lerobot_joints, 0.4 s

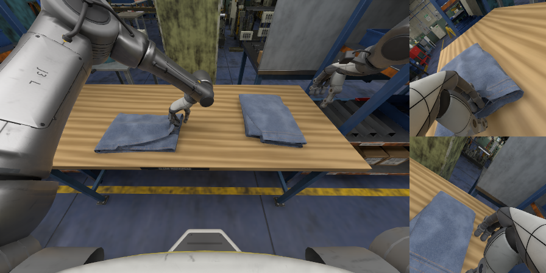R joints 118 100 -110 110 -94 60 -135, 558 -408 250, 0 0 -100, 98 -18 0, 63, tips 12 11 134, 25 91 136, 6 90 136, -11 91 132. L joints 110 27 -120 94 105 -82 166, 647 115 58, 0 -2 -100, 0 -100 2, 20, tips 16 -35 134, 25 -70 135, 6 -72 135, -11 -67 131. Torso joints 630. Base. Head 0 49. Camera 134 -2 525, 66 0 -75, 0 -100 0
{"right_j1.pos": 117.7, "right_j2.pos": 99.6, "right_j3.pos": -110.0, "right_j4.pos": 109.7, "right_j5.pos": -94.4, "right_j6.pos": 59.6, "right_j7.pos": -134.8, "right_grip.pos": 61, "right_thumb_x.pos": 12.0, "right_thumb_y.pos": 11.0, "right_thumb_z.pos": 134.4, "right_index_x.pos": 24.8, "right_index_y.pos": 90.7, "right_index_z.pos": 135.6, "right_middle_x.pos": 6.4, "right_middle_y.pos": 90.5, "right_middle_z.pos": 135.6, "right_ring_x.pos": -11.2, "right_ring_y.pos": 91.2, "right_ring_z.pos": 131.5, "left_j1.pos": 110.4, "left_j2.pos": 26.7, "left_j3.pos": -119.6, "left_j4.pos": 93.9, "left_j5.pos": 105.4, "left_j6.pos": -82.0, "left_j7.pos": 165.9, "left_grip.pos": 19, "left_thumb_x.pos": 16.0, "left_thumb_y.pos": -35.1, "left_thumb_z.pos": 134.0, "left_index_x.pos": 24.9, "left_index_y.pos": -70.2, "left_index_z.pos": 135.3, "left_middle_x.pos": 6.3, "left_middle_y.pos": -72.4, "left_middle_z.pos": 135.2, "left_ring_x.pos": -11.0, "left_ring_y.pos": -66.9, "left_ring_z.pos": 131.3, "t1.pos": 629.5, "forward.pos": 0.0, "left.pos": 0.0, "turn_left.pos": 0.0, "pan.pos": 0.0, "tilt.pos": 48.6}

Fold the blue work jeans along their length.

{"right_j1.pos": 117.7, "right_j2.pos": 99.6, "right_j3.pos": -110.0, "right_j4.pos": 109.7, "right_j5.pos": -94.5, "right_j6.pos": 59.6, "right_j7.pos": -134.7, "right_grip.pos": 61, "right_thumb_x.pos": 12.3, "right_thumb_y.pos": 10.8, "right_thumb_z.pos": 134.4, "right_index_x.pos": 24.8, "right_index_y.pos": 90.1, "right_index_z.pos": 135.5, "right_middle_x.pos": 6.4, "right_middle_y.pos": 89.9, "right_middle_z.pos": 135.7, "right_ring_x.pos": -11.2, "right_ring_y.pos": 91.7, "right_ring_z.pos": 130.8, "left_j1.pos": 110.4, "left_j2.pos": 25.1, "left_j3.pos": -116.8, "left_j4.pos": 92.2, "left_j5.pos": 106.9, "left_j6.pos": -81.9, "left_j7.pos": 166.1, "left_grip.pos": 29, "left_thumb_x.pos": 15.0, "left_thumb_y.pos": -27.2, "left_thumb_z.pos": 134.0, "left_index_x.pos": 24.9, "left_index_y.pos": -73.2, "left_index_z.pos": 135.3, "left_middle_x.pos": 6.3, "left_middle_y.pos": -73.4, "left_middle_z.pos": 135.2, "left_ring_x.pos": -11.0, "left_ring_y.pos": -74.8, "left_ring_z.pos": 131.3, "t1.pos": 629.5, "forward.pos": 0.0, "left.pos": -0.2, "turn_left.pos": 0.0, "pan.pos": -0.1, "tilt.pos": 48.6}
